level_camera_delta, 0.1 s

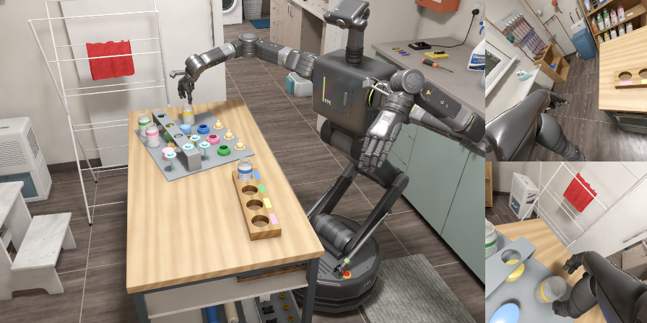R -283 806 1754, 0 100 0, -52 0 85, 62, tips 15 8 124, 24 85 126, 6 85 126, -10 40 66, -22 39 59. L 362 632 966, 0 100 0, 65 0 76, 96, tips 15 12 123, 21 -106 124, 4 -106 125, -13 -107 122, -28 -104 102. Base. Camera 950, -1 55 83, 100 2 0

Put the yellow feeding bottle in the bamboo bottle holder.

R500519501500500500501t500500500i500499500m500500500r500500499l500500500 L500500500
